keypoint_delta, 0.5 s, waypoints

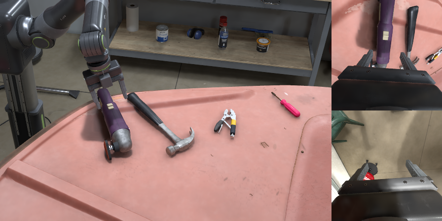R -985 1191 1132, 0 100 0, 99 0 -16, 110. L -142 893 1213, 22 97 4, 91 -22 34, 79. Camera 2316, 2 61 79, 100 -3 0

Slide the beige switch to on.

R502499501500500499500500499 L500508544392524495535485550
